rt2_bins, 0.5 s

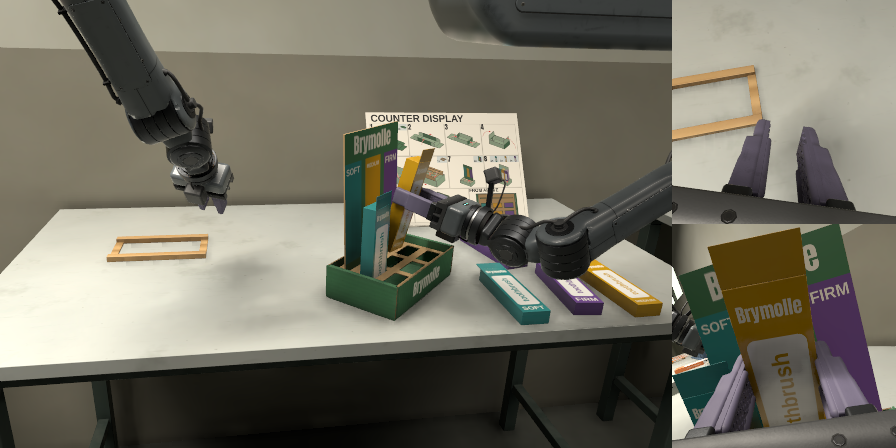R 285 83 188, 69 69 19, 72 -69 -10, 51. L 392 439 147, 68 -13 -72, -33 -93 -14, 26. Base. Camera -641 396 481, 92 -18 -34, -18 -98 3

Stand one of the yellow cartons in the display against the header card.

0 129 126 115 128 128 128 122 128 128 128 128 128 128 184 128 128 128
